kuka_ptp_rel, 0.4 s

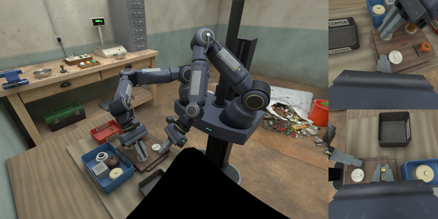R joints 32 78 72 83 116 -64 -47, 547 -28 62, 0 57 -82, 100 0 0, 11. L joints 107 -70 122 125 143 34 65, 466 1 49, 63 -26 -73, -38 -93 0, 0. Torso joints 509. Base. Camera 816 380 591, -59 -60 -54, -71 71 -2

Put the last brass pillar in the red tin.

R: PTP_REL {A1 -0.35, A2 -0.80, A3 0.61, A4 -0.22, A5 0.66, A6 -0.78, A7 0.26}
R: GRIP(0.0)
